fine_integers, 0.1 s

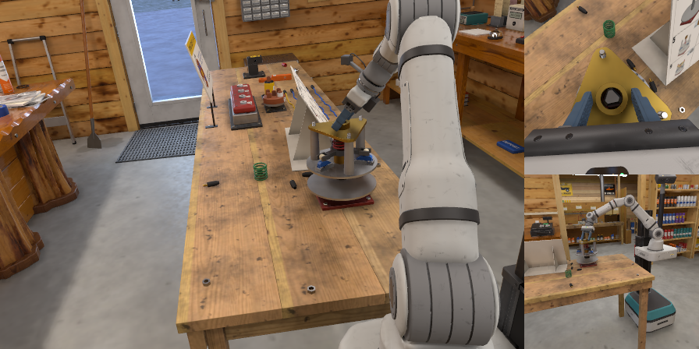R -43 -675 234, 43 -39 -82, -67 -75 1, 58. Base. Camera 314 368 638, -11 -89 -45, -98 16 -9
-4305,-67450,23402,26161,-9947,8287,5819,0,0,0

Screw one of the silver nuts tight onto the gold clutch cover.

-4695,-66921,24304,26210,-9884,8196,5819,0,0,0
